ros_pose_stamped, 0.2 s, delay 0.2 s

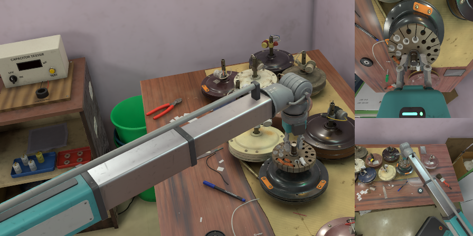R 362 862 924, 0 0 -100, 68 74 0, 24. Camera 820 -99 1811, -55 60 -58, 79 60 -13
pose: {position: {x: 0.3623, y: 0.8623, z: 0.9239}, orientation: {x: 0.363, y: 0.932, z: 0.001, w: 0.000}}
gripper: {position: 0.0242}

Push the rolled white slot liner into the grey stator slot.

pose: {position: {x: 0.3715, y: 0.8581, z: 0.9239}, orientation: {x: 0.359, y: 0.933, z: -0.020, w: -0.008}}
